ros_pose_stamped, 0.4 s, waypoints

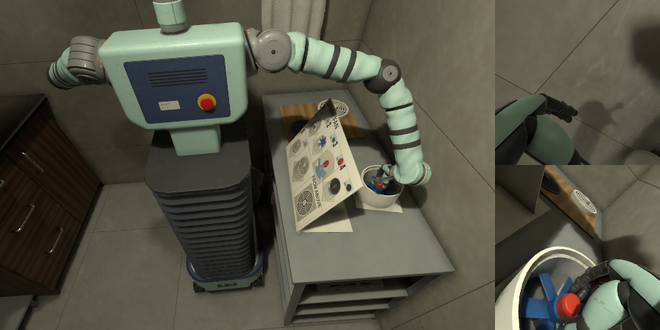R -122 -634 65, -1 0 -100, 96 -29 -1, 33, tips 13 17 105, 20 62 105, 5 62 105. L 413 177 271, 0 0 -100, -100 0 0, 81, tips 13 10 103, 18 -89 104, 3 -89 105. Base. Camera -646 -131 817, 67 -2 -74, -9 -100 -4
right_pose: {position: {x: -0.1222, y: -0.6340, z: 0.0646}, orientation: {x: -0.803, y: -0.596, z: 0.001, w: 0.003}}
right_gripper: {position: 0.0328}
right_thumb: {thumb_x: 0.0130, thumb_y: 0.0169, thumb_z: 0.1049}
right_index: {index_x: 0.0195, index_y: 0.0622, index_z: 0.1052}
right_middle: {middle_x: 0.0055, middle_y: 0.0623, middle_z: 0.1055}
left_pose: {position: {x: 0.4126, y: 0.1766, z: 0.2707}, orientation: {x: 0.707, y: -0.707, z: -0.002, w: 0.000}}
left_gripper: {position: 0.0806}
left_thumb: {thumb_x: 0.0127, thumb_y: 0.0103, thumb_z: 0.1033}
left_index: {index_x: 0.0178, index_y: -0.0890, index_z: 0.1043}
left_middle: {middle_x: 0.0035, middle_y: -0.0895, middle_z: 0.1053}
base: {forward: 0.0000, left: 0.0000, turn_left: 0.000}

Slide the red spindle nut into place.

right_pose: {position: {x: -0.1214, y: -0.6342, z: 0.0643}, orientation: {x: -0.802, y: -0.597, z: 0.001, w: 0.000}}
right_gripper: {position: 0.0050}
right_thumb: {thumb_x: 0.0154, thumb_y: 0.0475, thumb_z: 0.0942}
right_index: {index_x: 0.0183, index_y: 0.0457, index_z: 0.1016}
right_middle: {middle_x: 0.0045, middle_y: 0.0455, middle_z: 0.1004}
left_pose: {position: {x: 0.4130, y: 0.1768, z: 0.2705}, orientation: {x: 0.707, y: -0.707, z: -0.003, w: 0.001}}
